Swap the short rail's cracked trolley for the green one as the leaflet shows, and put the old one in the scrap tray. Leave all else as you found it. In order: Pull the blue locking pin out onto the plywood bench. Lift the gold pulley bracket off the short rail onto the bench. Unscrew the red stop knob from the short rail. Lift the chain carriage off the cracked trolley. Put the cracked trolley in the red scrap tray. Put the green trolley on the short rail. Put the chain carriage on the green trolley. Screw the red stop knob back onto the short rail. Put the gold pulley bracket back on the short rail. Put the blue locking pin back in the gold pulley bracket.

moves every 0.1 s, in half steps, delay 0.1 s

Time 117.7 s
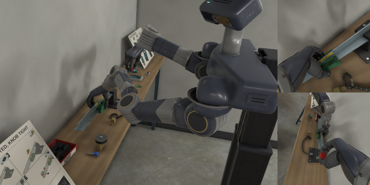C526 R495624585483599504437493422018t514529624i524562625m505563625r490543556l478541551e516568532 L454660535500600499596500472055t516490625i521420625m504420626r488421622l472424609e500614451

Lt500503500i500497500m500496500r500496500l500496500
Lt500504500i500496500m500496500r500495500l500495500
Lt499508500i500490500m500490500r500489500l500486499
Lt499506500i500492500l501488499
Lt499503500l501493499
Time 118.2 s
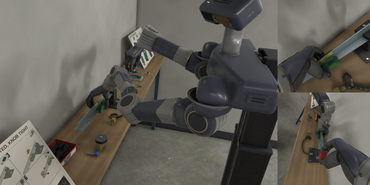C526 R495624585483599504437493422018t514529624i524562625m505563625r490543556l478541551e516568532 L454660535500600499596500472066t516495625i521414626m504415626r488414622l472416609e500614451

hold
L502494496
L502474496
Rt503520494m501491496 L502452496
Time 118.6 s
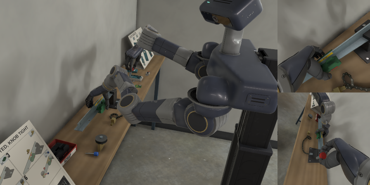C526 R495624585483599504437493422018t514529624i524562625m505563625r490543556l478541551e516568532 L454660535500600499596500472074t515498625i521409625m504409626r488408622l473409608e500614451

L502442496
L502444496
L502450496
L502460496
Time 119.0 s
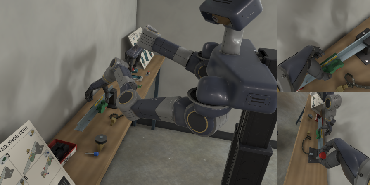C526 R495624585483599504437493422019t515529624i525562625m506564625r490543556l478541551e516568532 L454649535500600499596500472074t515498625i521409625m504409626r488408622l473409608e499610451

L501472498
L501482498
hold
hold
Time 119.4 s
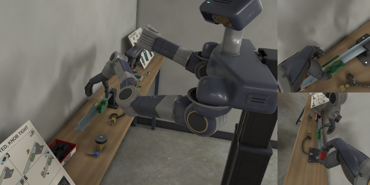C526 R495624585483599504437493422019t515529624i525562625m506564625r490543556l478541551e516568532 L454643535500600499596500472074t515498625i521409625m504409626r488408622l473409608e499607452

hold
hold
hold
L503498495
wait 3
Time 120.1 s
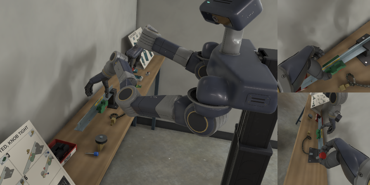C526 R495624585483599504437493422019t515529624i525562625m506564625r490543556l478541551e516568532 L454643535500600499596500472074t515498625i521409625m504409626r488408622l473409608e499607452

Li500499500m500501500
Lt500503500i498495500m500513497r500507499l500502501
Lt500508500i496490500m501535482r500526491l502517502
Lt500512499i495488499m502541463r501546470l505544491
Lt500511498i496491498m502531454r502542451l506551465
Lr502524456l503531453
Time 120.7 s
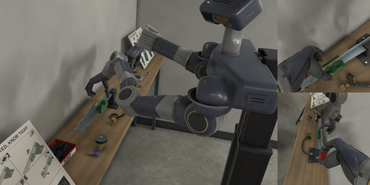C526 R495624585483599504437493422019t515529624i525562625m506564625r490543556l478541551e516568532 L454643535500600499596500472070t515506625i518399625m505443607r488437611l475430610e499607452

Lr501506476l501509464
Lm500501496r501501496
Lr500500498l500498495
Lr500500498l500499497
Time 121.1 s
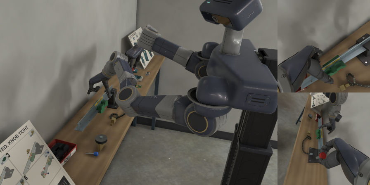C526 R495624585483599504437493422019t515529624i525562625m506564625r490543556l478541551e516568532 L454643535500600499596500472072t515512623i516396624m506456575r490460569l479462563e499607452

Lr500499497
hold
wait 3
Rt503519494i497490496m499491497
hold
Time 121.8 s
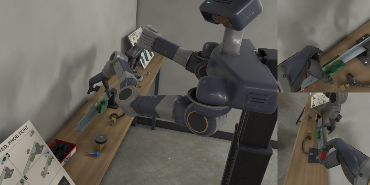C526 R495624585483599504437493422019t515529624i525562625m506564625r490543556l478541551e516568532 L454643535500600499596500472072t515512623i516396624m506456574r490460566l478461560e499607452

hold
hold
hold
hold
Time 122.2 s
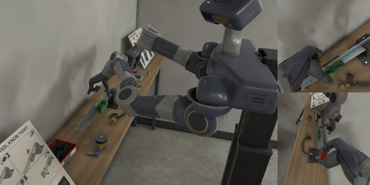C526 R495624585483599504437493422019t516529624i523562625m505563625r490543556l478541551e516568532 L454643535500600499596500472072t515512623i516396624m506456574r490460566l478461560e499607452

hold
hold
Rt501520494
hold
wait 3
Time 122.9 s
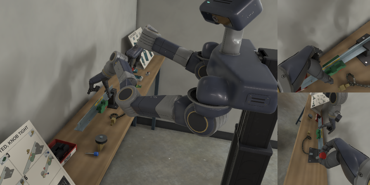C526 R495624585483599504437493422019t516529624i523562625m505563625r490543556l478541551e516568532 L454643535500600499596500472072t515512623i516396624m506456574r490460566l478461560e499607452

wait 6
Rt500520494
hold
hold
hold
hold
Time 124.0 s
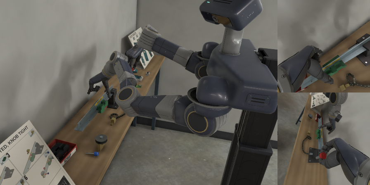C526 R495624585483599504437493422019t515529624i523562625m505563625r490543556l478541551e516568532 L454643535500600499596500472072t515512623i516396624m506456574r490460566l478461560e499607452

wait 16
L513498493500514504500t500487501i500507501
L523498487498528508500t500483501i500512501e478518465
L526500485498534508500t500484501i500512501
L528498486499534506500t500486500i500507499
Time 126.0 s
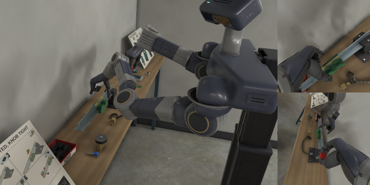C526 R495624585483599504437493422019t515529624i523562625m505563625r490543556l478541551e516568532 L457643534497600499593503462057t515502624i516403626m506456574r490460566l478461560e496609448

L528500486499534506500t500486500i500508499
L527500487498534508500t500487500i500510499
L527500487498532508500t500489500i500512500
L527498487498532508500i500512500
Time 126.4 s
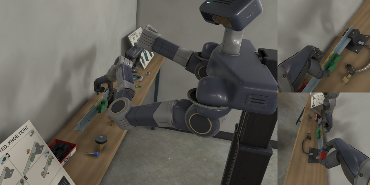C526 R495624585483599504437493422019t514529624i523562625m505563625r490543556l478541551e516568532 L462643532491600499580507440034t515485624i516415625m506456574r490460566l478461560e493614440

L526500485498534508500t500499500i500507500
L524500485498534508500t500499500i500505500
L524502485497532505500
L523502487497530505500t501487498i501513498m500500498r500500498l501500498e492504473
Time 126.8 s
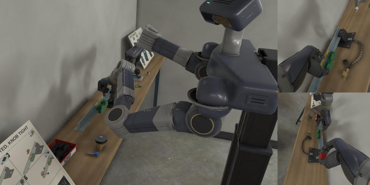C526 R495624585483599504437493422019t514529624i523562625m505563625r490543556l478541551e516568532 L467643529484599501561510422024t515480624i516426625m506456574r490460566l478461560e491618433

L522506489499530506500t500496499i500505499m500500499r500500499l501500499
L519506490498530508500t501484496i501516496m500500498r500500498l500500498
L519508490496528507500t499506501i498494501m500500501r500500501l500500501
L516510491497526505500i499493502
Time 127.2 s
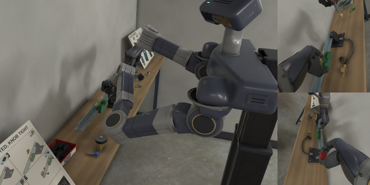C526 R495624585483599504437493422019t514529624i523562625m505563625r490543556l478541551e516568532 L471644527479598503541511410010t516471623i516436624m506456573r490460565l479461559e490620427

Ri499491497m500491496 L514512491497524505500
L511512492497522505500
L510512494497522505500
L508514493497522505500
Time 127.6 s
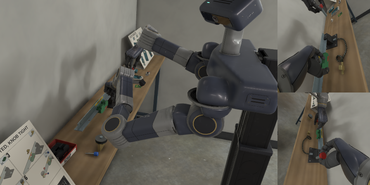C526 R495624585483599504437493422019t515529624i524562625m505563625r490543556l478541551e516568532 L474647526475597505523510403020t515477624i515429626m506456574r490460566l479461560e489622424

L507522495494526506500
L507534495494532508500
L505540496494532508500
L502540496494532508500
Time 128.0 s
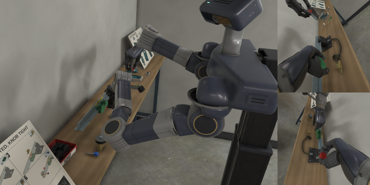C526 R495624585483599504437493422019t515529624i524562625m505563625r490543556l478541551e516568532 L475652526472596506502507400020t515478624i515429626m506456574r490460566l479461560e490624421

L502538496494530508500e499500497
L504536497494528508500
L502524496495520504500
L504514497496512503500
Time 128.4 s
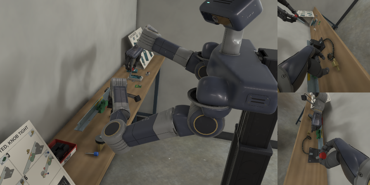C526 R495624585483599504437493422019t515529624i524562625m505563625r490543556l478541551e516568532 L475661526467594508480501402020t515478624i515429626m506456574r490460566l479461560e490625420

L502506496
L502502496500502500500
hold
hold
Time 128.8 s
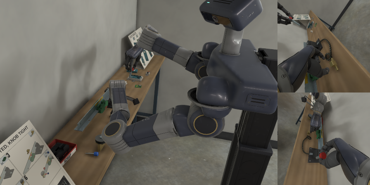C526 R495624585483599504437493422019t515529624i524562625m505563625r490543556l478541551e516568532 L475663526467594508474499403020t515478624i515429626m506456574r490460566l479461560e490625420

hold
L501516498
L501534498499502502500
L501538498
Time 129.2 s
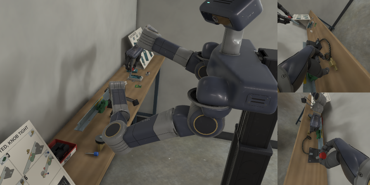C526 R495624585483599504437493422019t515529624i524562625m505563625r490543556l478541551e516568532 L475666526467594508474499403020t515478624i515429626m506456574r490460566l479461560e490626420

L500534496
L500526496
L502516496
L503506499
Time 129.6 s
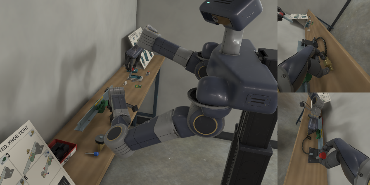C526 R495624585483599504437493422019t515529624i524562625m505563625r490543556l478541551e516568532 L475673525467594508473499404020t515478624i515429626m506456574r490460566l479461560e492629420

hold
hold
Lt501496500i500505500
L502498496t501495500i500506500
Lt500495500i499506499
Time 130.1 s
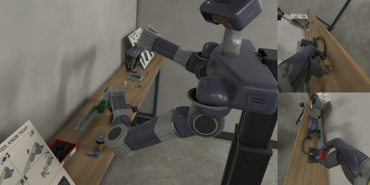C526 R495624585483599504437493422019t515529624i524562625m505563625r490543556l478541551e516568532 L475673526467594508473499404018t515476624i515431626m506456574r490460566l479461560e492629420

Lt500496500i500507499
Lt499496500i500506500
Lt500496500
Lt500498499i500501499
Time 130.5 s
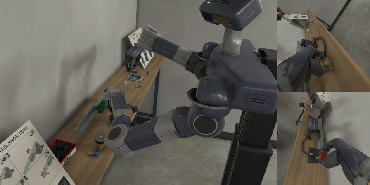C526 R495624585483599504437493422019t515529624i524562625m505563625r490543556l478541551e516568532 L475673525467594508473499404010t515472624i515437625m506456574r490460566l479461560e492629420

Lt501493498i501506497m500500499r500500498l500500499
Lt501488497i502512496m500500497r500500497l501500497
Lt501487496i502513496
Lt501487496m500500497r500500497l501499497
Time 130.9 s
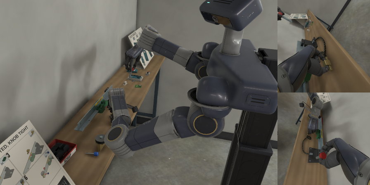C526 R495624585483599504437493422019t515529624i524562625m505563625r490543556l478541551e516568532 L475673525467594508473499404009t515471624i515438625m506456573r490460565l479461558e492629420

Lt501486496i502513496m500500497r500500497l501500497
Lm500500497
Lm500500497r500500497l500500498
hold
L501492498m500500497r500499497l500500498
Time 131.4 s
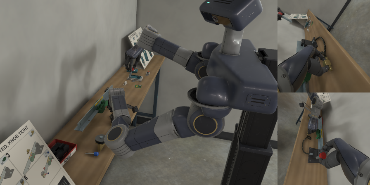C526 R495624585483599504437493422019t515529624i524562625m505563625r490543556l478541551e516568532 L475673525467594508473499404008t515470624i515439625m506456568r490460561l479461554e492629420

L501460498
L501426498502498501500m500500497r500499498l500499498e482466504
L502412496500496500500e479456505
L502410496m500499498r499499499e482456508
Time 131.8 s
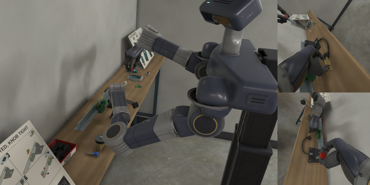C526 R495624585483599504437493422019t515529624i524562625m505563625r490543556l478541551e516568532 L475665526466594508474499404008t515470624i515439625m506456565r491459558l479460552e491626420

L496418503500498500500e485458515
L486432509m500499499r499499499l500499499
L469454520500498500500
L454474530
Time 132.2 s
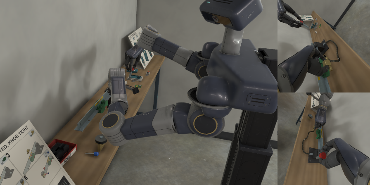C526 R495624585483599504437493422019t515529624i524562625m505563625r490543556l478541551e516568532 L472647527466594508476499403009t515470624i515439625m506455563r490458556l478459551e487615425

L445490534
L446498533
L465504520
L488508505
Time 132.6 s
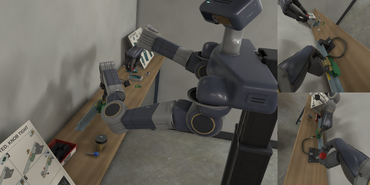C526 R495624585483599504437493422019t515529624i524562625m505563625r490543556l478541551e516568532 L462646534467594507476499403009t515470624i515438625m507455563r490458556l478459551e488612432

L499506497
L502502496
L502500496
hold
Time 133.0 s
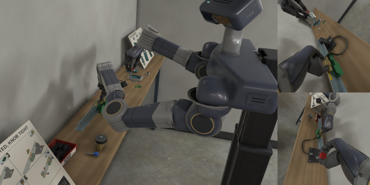C526 R495624585483599504437493422019t515529624i524562625m505563625r490543556l478541551e516567532 L460647535466594507476499403009t515470624i515438625m507455563r490458556l478459551e489612434

hold
Lt502487497r500499499
hold
hold
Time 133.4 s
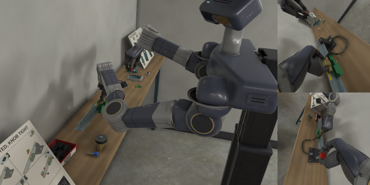C526 R495624585483599504437493422019t515529624i524562625m505563625r490543556l478541551e516567532 L460647535466594507476499403009t515470624i515438625m507455563r490458556l478459551e489612433

hold
L499506497499496497500
L497512496497494496500
L497512496499496497500
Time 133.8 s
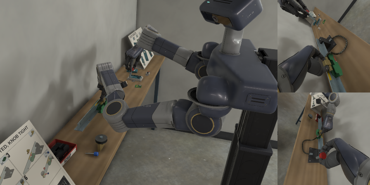C526 R495624585483599504437493422019t515529624i524562625m505563625r490543556l478541551e516567532 L460648535467594506478499402009t515470624i515438625m507455563r490457556l478459551e489612434

L499510497
hold
L504500497
hold
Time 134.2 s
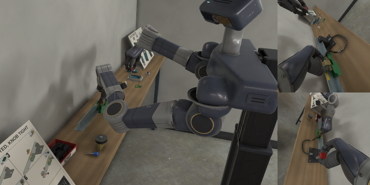C526 R495624585483599504437493422019t515529624i524562625m505563625r490543556l478541551e516567532 L459650535468595506479499402009t515471624i515439625m507455563r490457556l478459551e490613434

Rm500490495
L502500496
L502504496
L502508496
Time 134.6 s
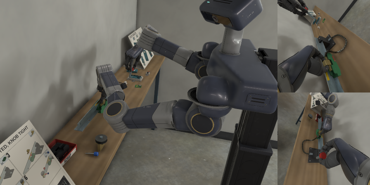C526 R495624585483599504437493422019t515529624i524562625m505563625r490543556l478541551e516568532 L460651535468595506479499402009t516471624i515439625m507455563r490457556l478459551e490613434

L502508496
L502506496
hold
Lt501490497i501510497
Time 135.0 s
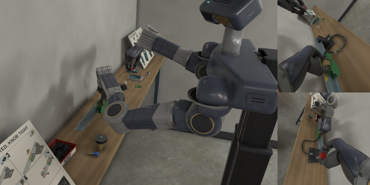C526 R495624585483599504437493422019t515529624i524562625m505563625r490543556l478541551e516567532 L460652535468595506479499402009t515470624i515439625m507455563r490457556l478459551e490614434

Lt500497499i500503499
Lt500501500i500499500
Lt500502500i500498500
Lt500503500i500497500
L501500498t500504500i500496500
Lt500505500i500492500m500502503r500502504l500501504
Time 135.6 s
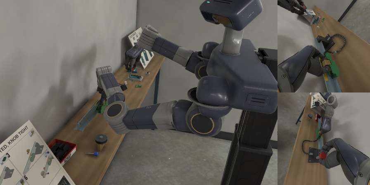C526 R495624585483599504437493422019t515529624i524562625m505563625r490543556l478541551e516568532 L460652535468595506479499402013t515473624i515436625m507455563r490457556l478459551e490614434

Li500491500m500501504r500501503l500501503
Li499491500m500502507r500502507l501502506
Lm500501507r500501504l501501503
Lm500500506
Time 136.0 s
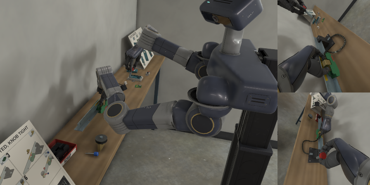C526 R495624585483599504437493422019t515529624i524562625m505563625r490543556l478541551e516568532 L460652535468595506479499402020t515477624i515428625m507456567r490459560l478460554e490614434

Li500498501m500499504r500500502l500500502
Li500499501r500500502
Li500500501r500500502
L502494496r500500502l500500502
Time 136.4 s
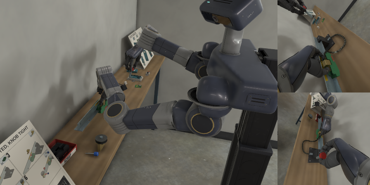C526 R495624585483599504437493422019t515529624i524562625m505563625r490543556l478541551e516568532 L460652535468595506479499402022t515478624i515426625m507456574r490460564l478461558e490614434

L502472496i500501500r500500502
R498498490500498500500t502521493m501491496 L502448496i500502500l501500501e490468502
R481500458501488498500 L506440485i500503499
R462502423502478496500e482500445 L510444469
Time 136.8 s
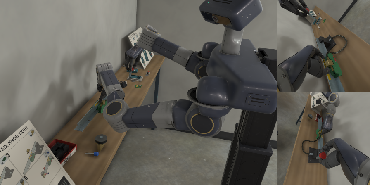C526 R495624585483599504438493422019t515529624i524562625m506563625r490543556l478541551e516568532 L460647535468595506479499402022t515478624i515426626m507456574r490460566l478461559e489611434

R451502406501472494500e483498434 L516454440
R450502403501472494500e486502433 L524464417
R451504406501474494500e488504437 L528474406
R452504407501474494500e491506441 L527478403499500502500
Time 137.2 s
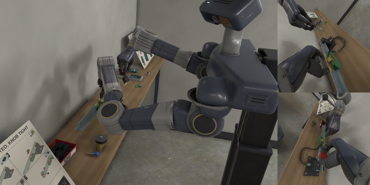C526 R484626564487599502455496411019t515529624i524562625m507564625r490543556l478541551e512567514 L463636521467594506479499402021t515478624i515429625m507456574r490460566l479461559e484611418

R453504409500472496500e495506445 L521484400502500505500
R453504409500472496500e498508449 L515490399502500508500
R451504408501474494500e499506454 L509498398502500513500
R450504407501474494500 L505504396503500515500
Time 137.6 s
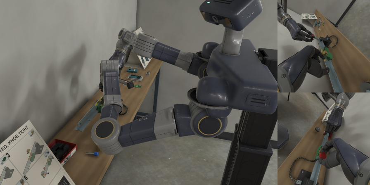C526 R474627547491600500472498404019t515529624i524562625m507564625r490543556l478541551e511568505 L467633503463593508479500402021t515478624i515429625m507456574r490460566l479461559e484614403

R452504407500474496500 L502506394505500516500
R452504407500474496500 L499508395504500518500
R451504408500472496500e499516481 L498508397503500520500
R452506411500474496500e498514492 L498508397506502519500
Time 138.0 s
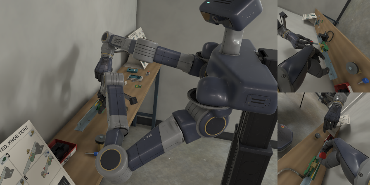C526 R463628526496600500492500400019t515529624i524562625m507564625r490543556l478541551e511571496 L467634480452587511479501402021t515478624i515429625m507456574r490460566l479461559e492623382

R456510417500476496500e496520500 L498508397506502519500
R461516425500480496500t503521493e494526506 L498508397506500519500
R468526440499486497500 L497512399504500518500
R477536458 L495516402503500515500e605538447
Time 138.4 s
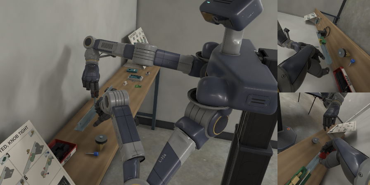C526 R452631506500600500512500401019t515529624i524562625m507564625r490543556l478541551e510577495 L465636454438577516478502402021t515478624i515429625m507456574r490460566l479461559e516636359

R484540471499498502500 L493524408502500513500e604534462
R489540478 L491534411502500510500e600534478
R492530485 L487544418e583530492
R495518493 L486546429499500502500e564522500
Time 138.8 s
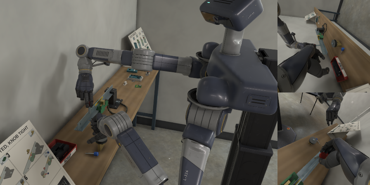C526 R449639500501600500514500401019t515529624i524562625m507564625r490543556l478541551e509581495 L463641437432571518478503403021t515478624i515429625m507456574r490460566l479461559e534642354

R498508499 L487542443e546514502
L490534456e530510503
R504500500 L495522470e517506502
R504498500 L498512483e507502499
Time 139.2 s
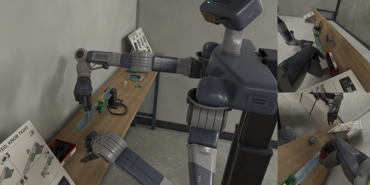C526 R447642499500600500514500401019t515529624i524562625m507564625r490543556l478541551e509583495 L460651422431570518478503403021t515478624i515429625m507456574r490460566l479461559e547646355

L499506493
hold
L504498502
hold
hold
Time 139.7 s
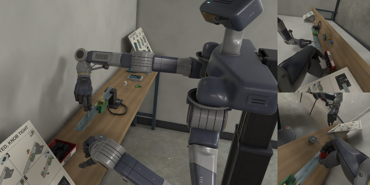C526 R448642498500600500514500401019t515529624i524562625m507564625r490543556l478541551e509583495 L460652421431571517478502403021t515478624i515429625m507456574r490460566l479461559e547646355

hold
R505500503 L503498504
R506500506
L503498504
L503498504
hold
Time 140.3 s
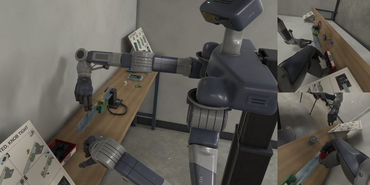C526 R448642499500600500514500401019t515529624i524562625m507564625r490543556l478541551e509583495 L460652421431571517478502403021t515478624i515429625m507456574r490460566l479461559e547646355

hold
R503508499
R503518499
R503520499
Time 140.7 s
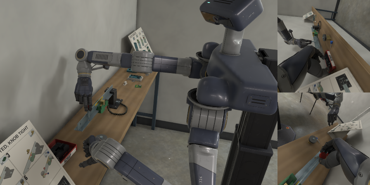C526 R448643499500600500514500401019t515529624i524562625m507564625r490543556l478541551e509583495 L460652421431571517478502403021t515478624i515429625m507456574r490460566l479461559e547646355

R502512501499504502500
R504504502499532502500
R504500500500564500500e517470439
R501498498502584501500
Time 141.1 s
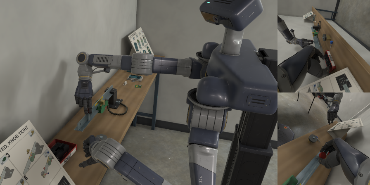C526 R448646499500600499504499400019t516530624i524563625m507564625r490543556l478541551e509583492 L460652422431571517478502403021t515478624i515429625m507456574r490460566l479461559e547646355

R501498498502596501500
R501498498500604500500e542472413
R501500498500608500500
R501500498500606500500e557508406
